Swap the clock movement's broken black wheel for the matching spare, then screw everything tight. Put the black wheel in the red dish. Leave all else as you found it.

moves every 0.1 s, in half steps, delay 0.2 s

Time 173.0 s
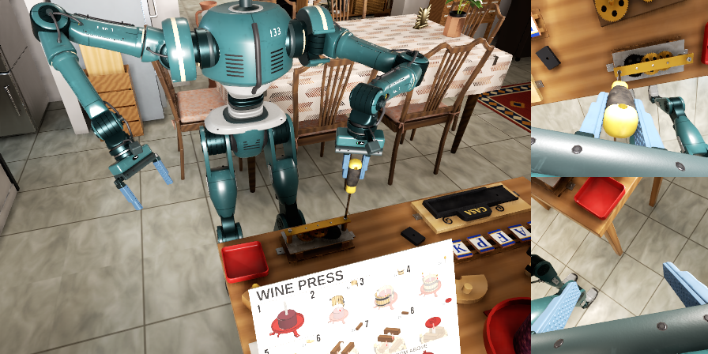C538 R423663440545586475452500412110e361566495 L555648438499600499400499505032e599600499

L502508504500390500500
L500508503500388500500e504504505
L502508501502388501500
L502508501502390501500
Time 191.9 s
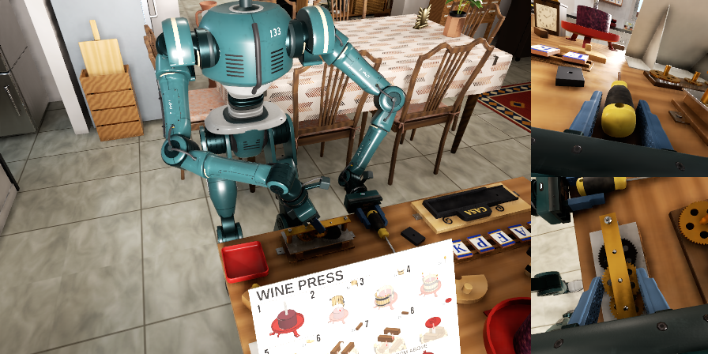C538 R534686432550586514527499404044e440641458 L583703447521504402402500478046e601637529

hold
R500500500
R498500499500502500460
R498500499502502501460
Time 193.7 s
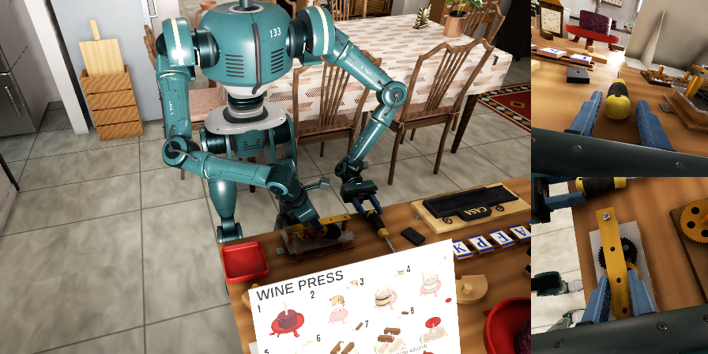C538 R534686433550586513527499404024e440642459 L581699458522505402402500478046e604635534

hold
hold
R498468499 L500472500507502500500
R490436500 L497442498512504501500
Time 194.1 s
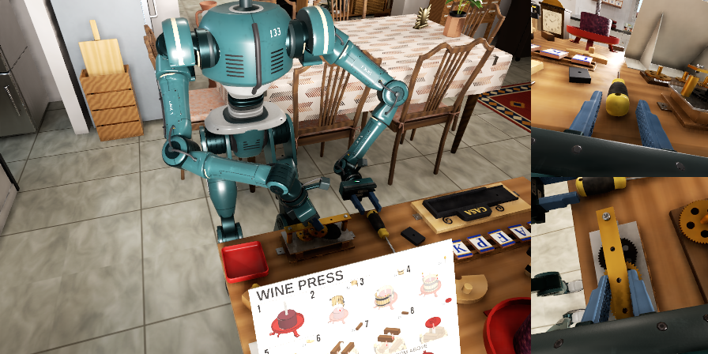C538 R534686433550586513527499404024e440642459 L581699459522504402402500478046e604634535

R462428504500506500500 L489424492519504501500
R429446512502512501500 L473426483523506502482
R403462513502518501500 L460434470530508502500
R395474515503518500500 L447448464533510502500
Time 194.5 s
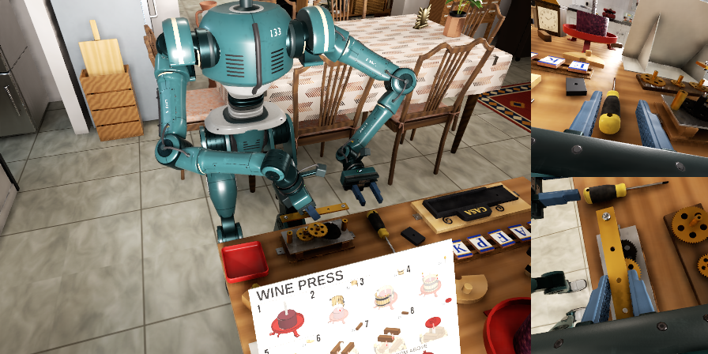C538 R529675433550586512524499403024e436640456 L579687458519515403402501481046e610626538

R392486515503518500500 L440458461535510503500e506466468
R391488514500518500500 L436462458535510503500
R392492512500518500500e397496539 L436470458536510502500
R391494510502520501500 L438476459538508503500
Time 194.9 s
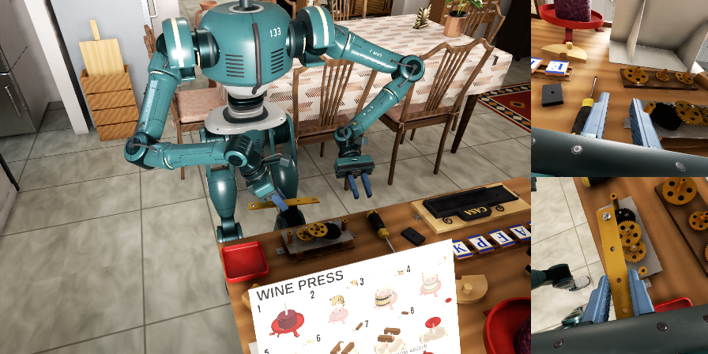C538 R507669437551586506511500401024e414640459 L568676450513538408401503487028e614616537

R391498507502522501500 L437486461538508503500
R388500504502524501500 L437494461538510503500
R389502503501524498500 L438504462536510502500
R390504501500524500500 L438510462535508503500
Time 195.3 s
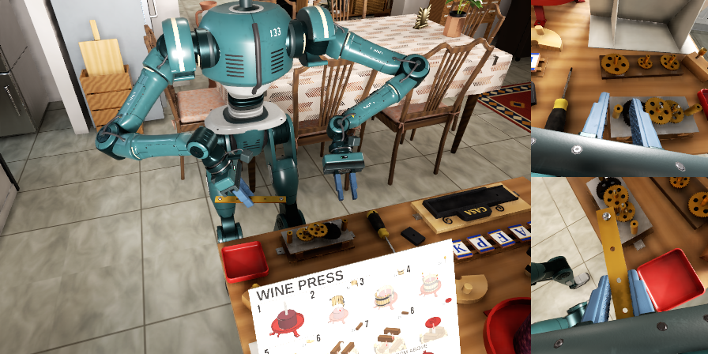C538 R484668438551586498496500400024e392638468 L554672442506560421400503495028e612611523

R390506501500524500500 L440514463536508504500
R388506500502524501500 L440518466536508504500
R387504502502524501500 L450522473530506502500e455484437
R388504500500524500500 L463526480520504503500e463494456
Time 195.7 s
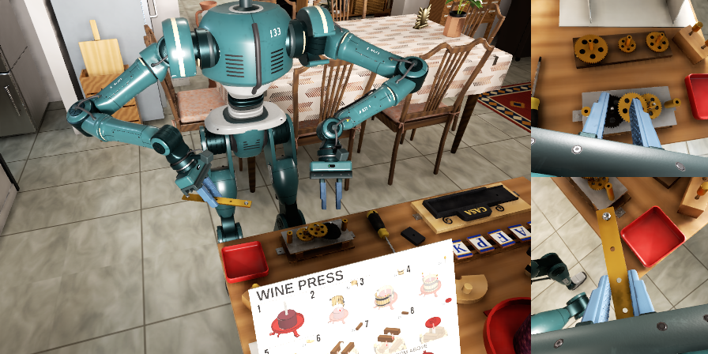C538 R461669439551586489478500402024e371626481 L542674433500579438400502502028e604607506

R393504501500522500500 L483532490512502501500e476504475
R394504502500522500500 L494536498
R408504500500520500500 L500524500
R424502499499516502500 L500508500
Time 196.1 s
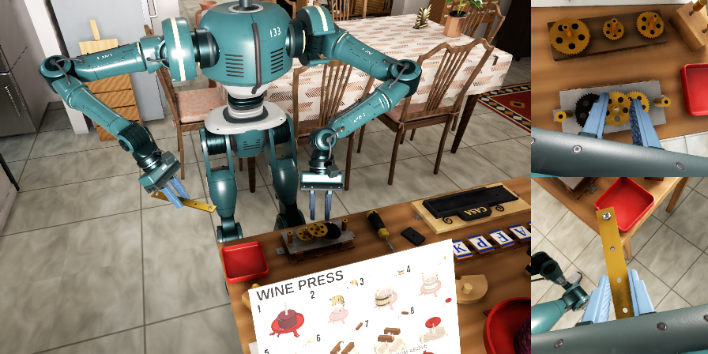C538 R439670439548586482462501407024e358598492 L535680430498586450400500505028e596605495

R446500500500510503500
R463500500500508500500
R483500500500504500500
hold
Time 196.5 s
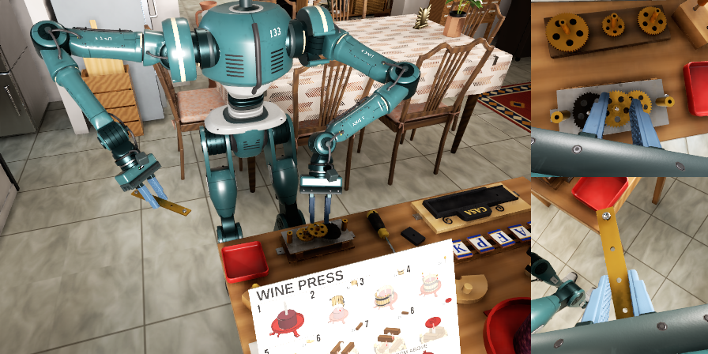C538 R424671440545586476452501412024e359575494 L535682430498586449400500505028e595607495

hold
hold
L500516503
L498534506500502500500
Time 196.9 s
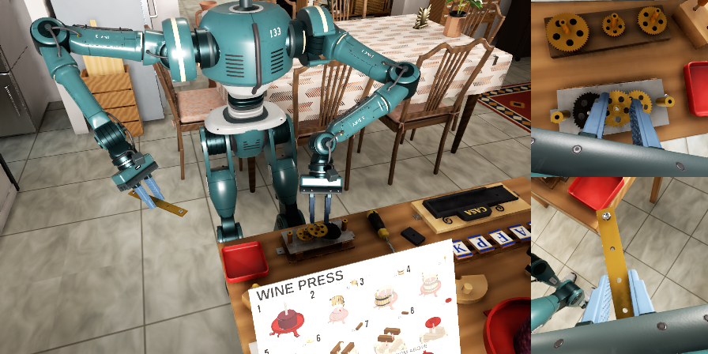C538 R423671439545586476451501413024e359575494 L535682430498586449400500505028e595607495

L498540506
L499532502
L500518500
hold
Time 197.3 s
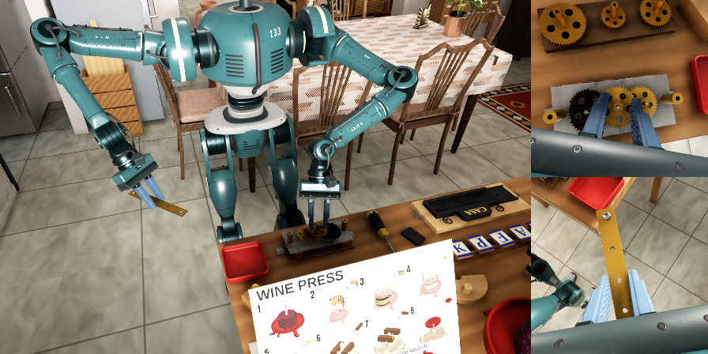C538 R423671440545586476452501413024e359575494 L535688430497586450400500506028e594610495

L501500498500500500472
hold
hold
hold
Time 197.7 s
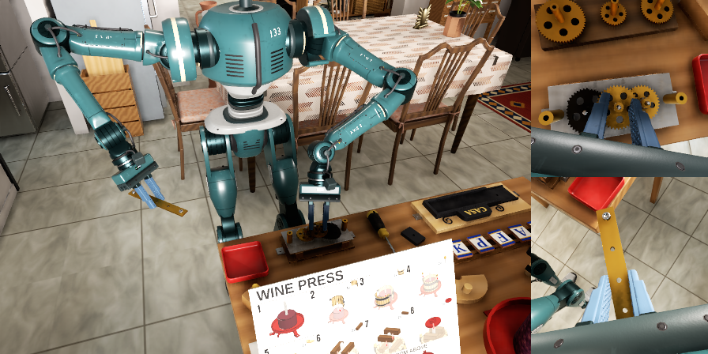C538 R423671440545586476452501413024e359575494 L535689430497586450400500506017e594611495

hold
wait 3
L500472500
L502442501
L511424498500496500500
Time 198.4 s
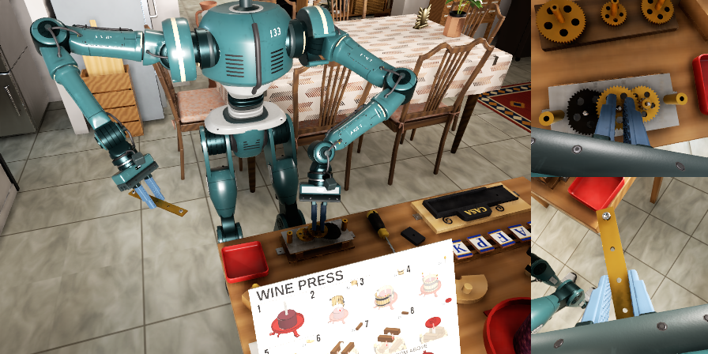C538 R423671440545586476452501413024e359575494 L535689430497586450400500506011e594611495

L528430496500494500500
L567456487498486499500
L593482479500480500500
L608500475500476500500
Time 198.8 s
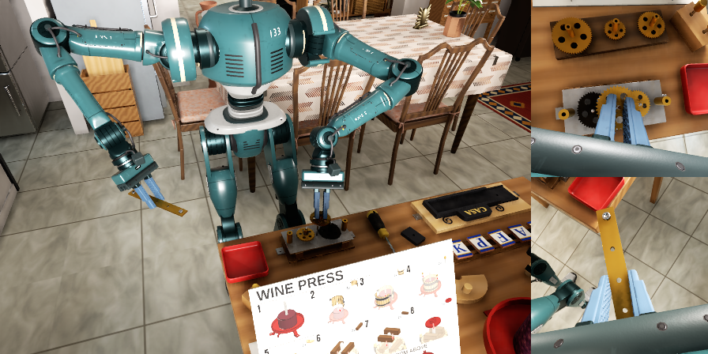C538 R423671440545586476452501413024e359575494 L537676430498586449400500504011e597604497

L607500477500476500500
L605500478500474500500
L601502477500476500500
L577518482500482500500
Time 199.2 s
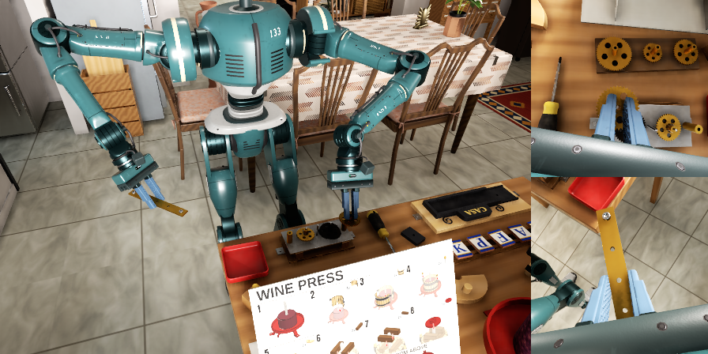C538 R423671439545586476452501413024e359575494 L558674425506586450401500488010e604601504

L553536489498488499500
L525552496
L508562499
L498562499
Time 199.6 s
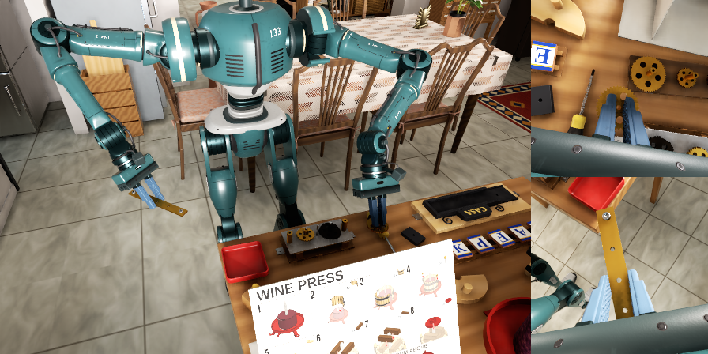C538 R423671440545586476452501413024e359575494 L575678422513586451403500474010e606603507

L498558499e485524487
L500544500500500500500
L499530502
L499520502
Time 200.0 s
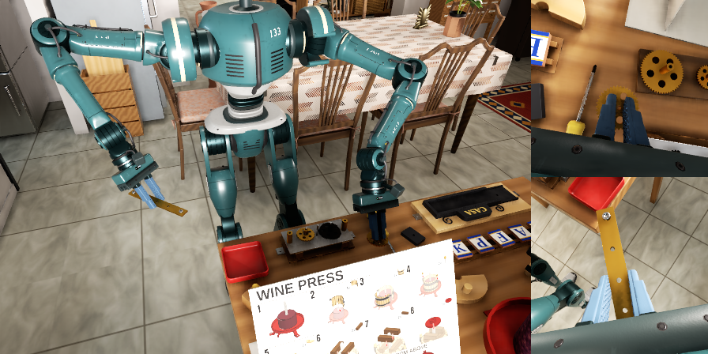C538 R423671440545586476452501413024e359575494 L576690421513586451404500474010e603609505

L500518500
L500518500
L500516500
L500510500
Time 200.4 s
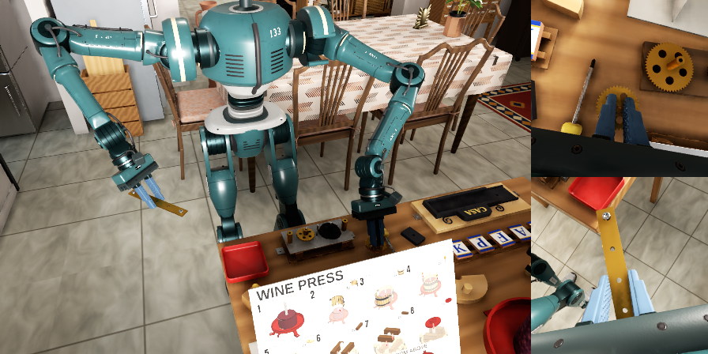C538 R423671440545586476452501413024e359575494 L576696422513586451404500474010e602611504

hold
hold
L500502500500500500515
hold
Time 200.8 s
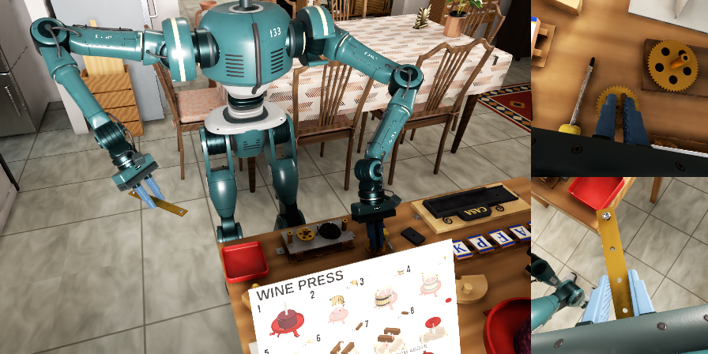C538 R423671440545586476452501413024e359575494 L576698421513586451404500474010e601612504

hold
hold
L499486502
L499458502
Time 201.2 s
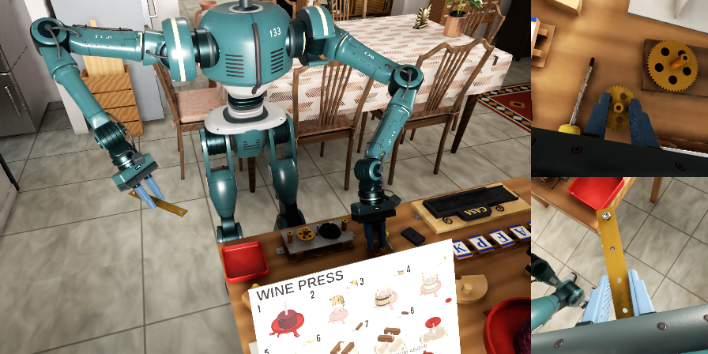C538 R423671440545586476452501413024e359575494 L576698421513586451404500474025e601612504

L494428501500502500500
L482416507500504500500
L455430517500510500503
L427462528502516501500
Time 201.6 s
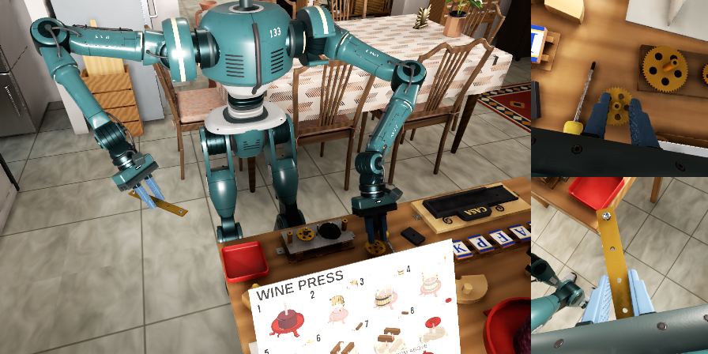C538 R423671440545586476452501413024e359575494 L575690422513586451403500474025e603608505

L407490536500520500500
L400500538500522500500
L407508536500520500500
L424518529500516500500
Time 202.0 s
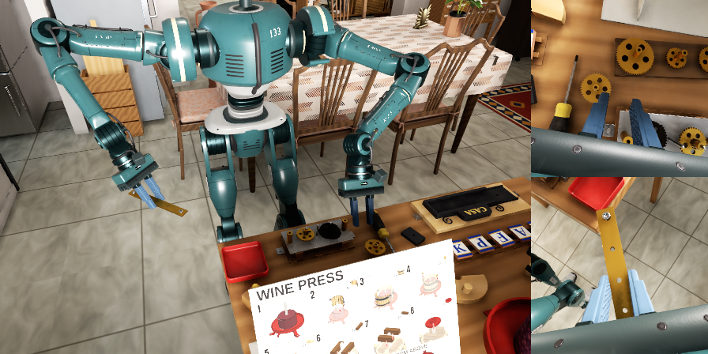C538 R423671440545586476452501413024e359575494 L559680428507586449401500486028e603605505

L446532523500512500500
L475540511e485516487
L494540501e489516492
L501536498
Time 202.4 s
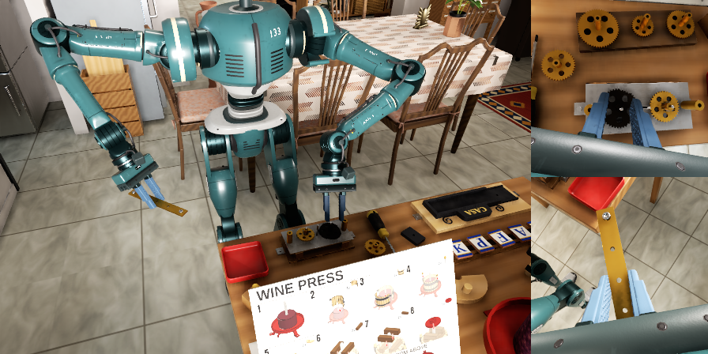C538 R423671440545586476452501413024e359575494 L545684433502586449400500496028e601608502

L500526500
hold
L500502500
hold
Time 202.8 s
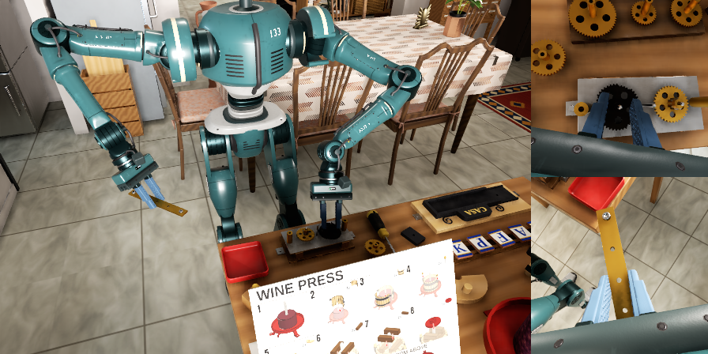C538 R423671440545586476452501413024e359575494 L544691433501586449400500497028e599612501

L501500498500500500471
hold
hold
hold
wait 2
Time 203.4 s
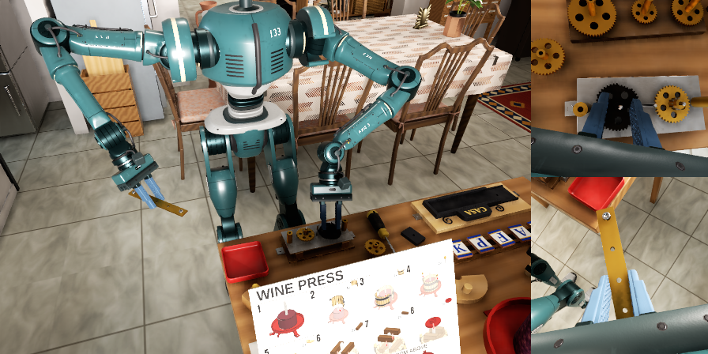C538 R423671440545586476452501413024e359575494 L544692433501586449400500497028e599612501

hold
hold
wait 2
L500472500
L499442502
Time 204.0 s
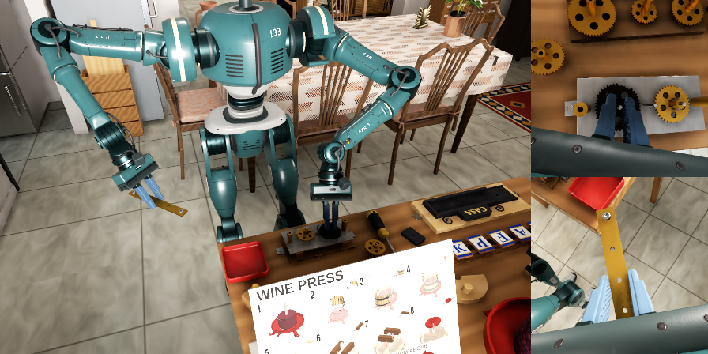C538 R423671440545586476452501413024e359575494 L544692433501586449400500497011e599612501

L491426498500502500500
L476430492500506500500
L440452481502512501500
L415482470501516498500
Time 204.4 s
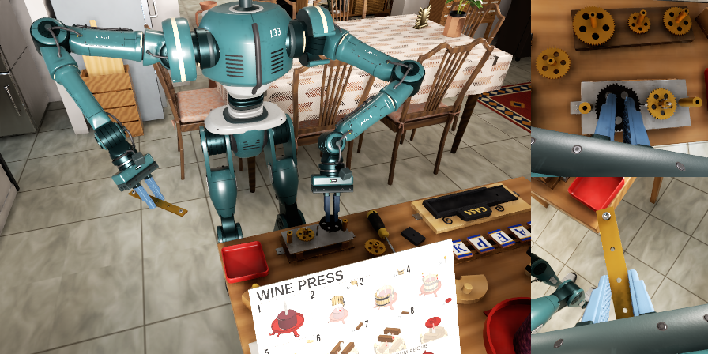C538 R423671440545586476452501413024e359575494 L544680433501586449400500498011e600605500

L402498465500520500500
L399500465500522500500
L399500465500520500500
L396500466500520500500
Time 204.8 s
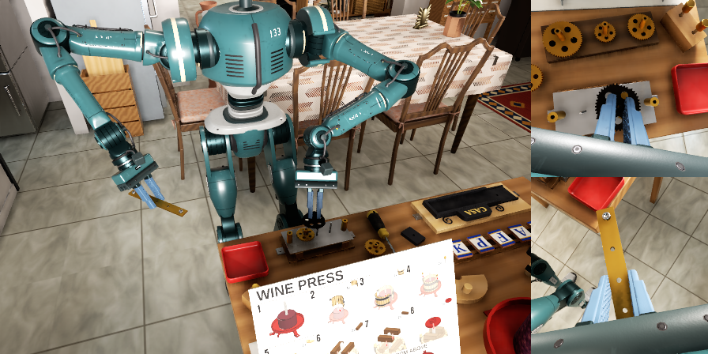C538 R423671439545586476452501413024e359575494 L528676428496586450400500508011e592605492

L396500466499522502500
L400498467499522502500
L399498465500520500500
L403502466500518500500
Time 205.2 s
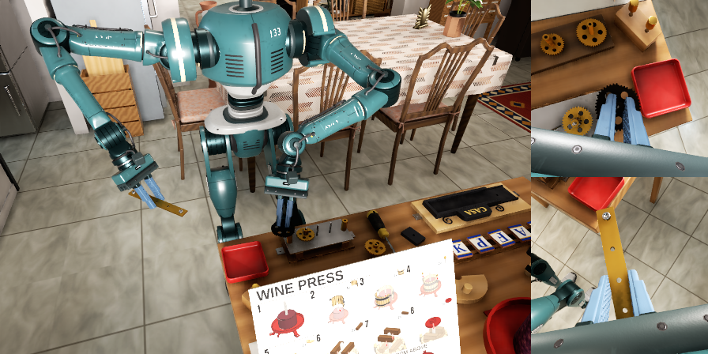C538 R423671439545586476452501413024e359575494 L507676420488586451403500523011e576607481

L420512474500516500500
L440526481499512502500
L468544489499508502500
L491554496
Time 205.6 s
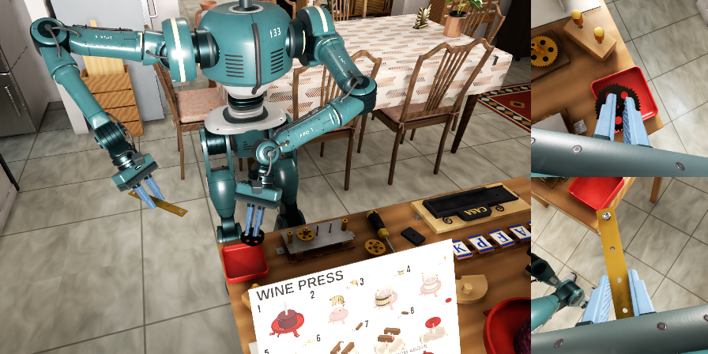C538 R423671440545586476452501413024e359575494 L487677414482587453407500536011e559609475

L501550498e488520503
L502538501
L502520501
L500508500
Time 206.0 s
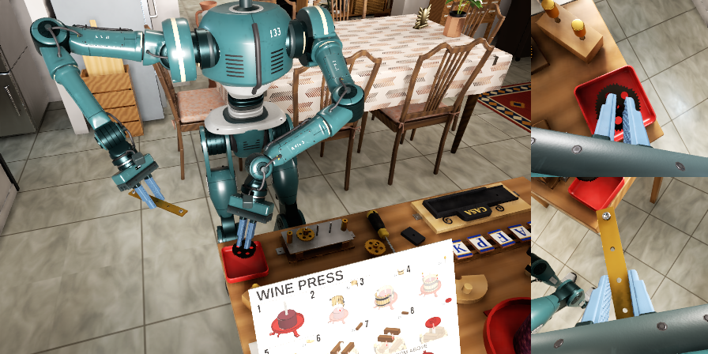C538 R423671440545586476452501413024e359575494 L483687412480586454408500539011e553614476

hold
hold
L498518499
L497536500
